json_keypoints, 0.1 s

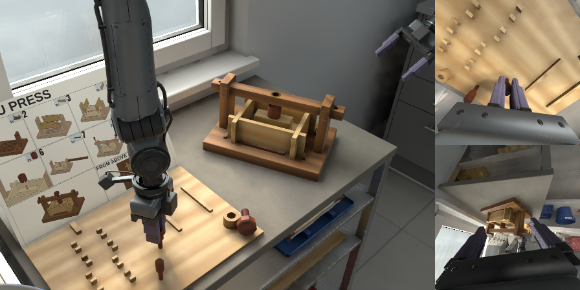R 309 -234 199, 14 74 -66, -95 -9 -29, 94. L 162 531 52, 0 0 -100, 69 -72 0, 15. Base. Camera -453 725 756, 70 -38 -60, -47 -88 2
{"right": {"points": [292.1, -322.3, 278.7, 362.7, -228.8, 216.0, 254.3, -239.0, 182.4]}, "left": {"points": [161.9, 530.6, 171.9, 174.7, 518.1, 51.9, 150.3, 543.7, 51.9]}, "base": [0.0, 0.0, 0.000]}

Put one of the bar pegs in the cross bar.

{"left": {"points": [163.7, 529.6, 190.9, 171.3, 522.6, 70.9, 157.2, 537.4, 70.9]}, "base": [0.0, -0.1, 0.000]}
